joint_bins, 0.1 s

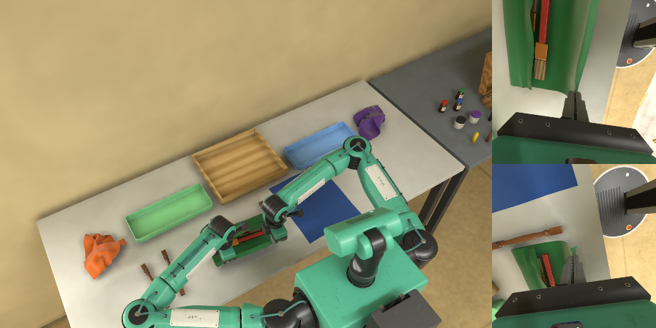R joints 98 9 -94 111 -84 85 15, 414 70 80, 0 -1 -100, -100 7 0, 2. L joints 91 64 -87 132 92 -93 -26, 427 268 80, 0 0 -100, -100 7 0, 2. Torso joints 559. Base. Camera -326 536 1566, 58 -28 -77, -46 -89 -2

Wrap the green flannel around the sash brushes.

129 128 129 124 130 130 125 0 130 126 129 123 130 126 126 11 128 128 128 128
